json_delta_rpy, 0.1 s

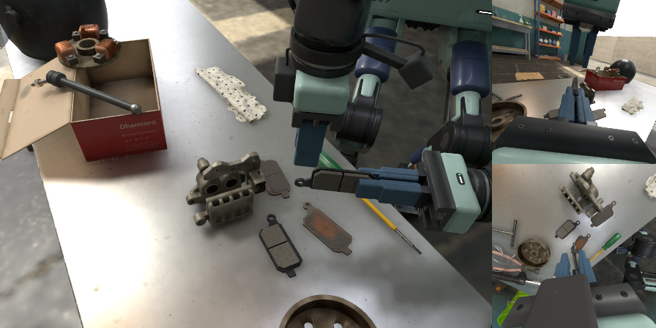R 464 -187 191, 0 0 -100, -99 -15 0, 20. L 455 -105 140, 15 -99 -1, -99 -15 0, 8. Camera 810 -172 529, -65 -17 -74, -27 96 1

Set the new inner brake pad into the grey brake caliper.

{"right": {"position": {"x": 0.0, "y": 0.0, "z": -7.1}}, "left": {"grip": 0.00}}
